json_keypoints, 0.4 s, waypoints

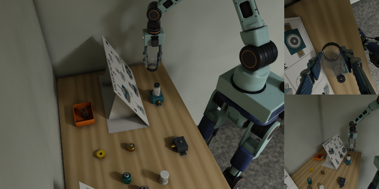R 225 -421 151, 0 0 -100, -89 47 0, 50. Camera 929 428 1001, -43 -57 -70, -80 60 1
{"arm": {"points": [224.8, -421.0, 271.3, 255.4, -437.6, 151.3, 193.8, -405.2, 151.3]}}

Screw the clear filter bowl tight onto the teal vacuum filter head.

{"arm": {"points": [246.3, -377.0, 275.9, 274.1, -368.4, 155.6, 216.7, -386.7, 156.1]}}
